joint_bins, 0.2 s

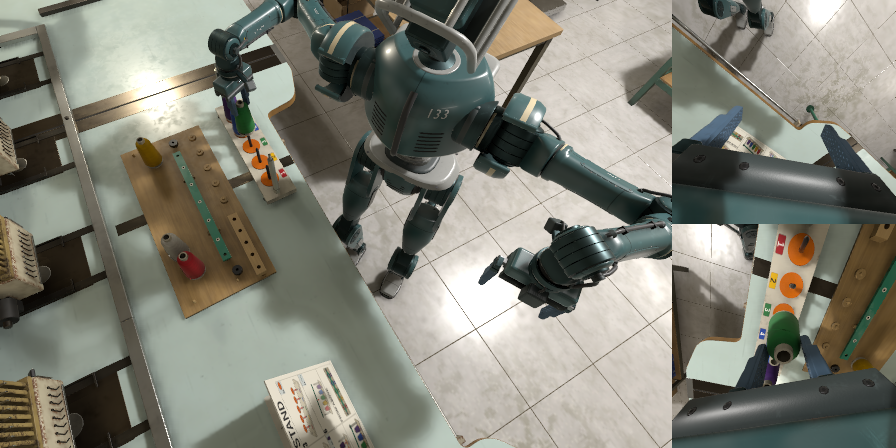R joints 100 131 -95 131 -94 96 -90, 162 -499 216, 0 0 -100, 100 0 0, 45. L joints 122 75 -95 111 108 -111 40, 362 359 386, 0 0 -100, 0 100 0, 110. Torso joints 473. Base. Camera 724 168 1068, -40 -22 -89, -53 85 3

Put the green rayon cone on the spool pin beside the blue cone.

127 128 121 126 125 122 127 100 128 128 128 128 128 128 128 255 128 128 128 128
